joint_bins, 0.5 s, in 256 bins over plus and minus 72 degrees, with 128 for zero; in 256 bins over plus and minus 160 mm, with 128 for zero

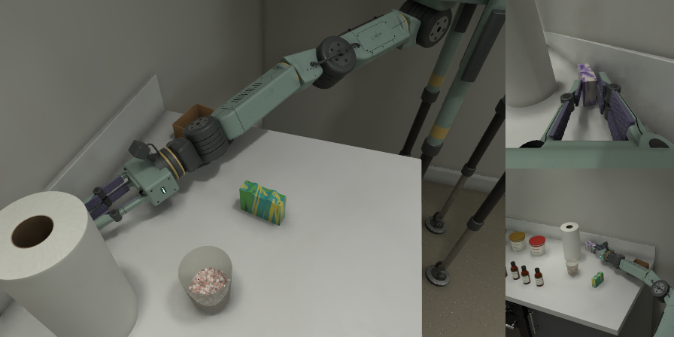R joints -50 94 -125 17 -121 7 66, 745 813 51, 52 84 -15, 85 -53 0, 26. Torso joints 593. Camera 367 1075 548, 22 -66 -72, -95 -30 -2

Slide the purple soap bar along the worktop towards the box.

149 132 156 172 59 155 172 47 128
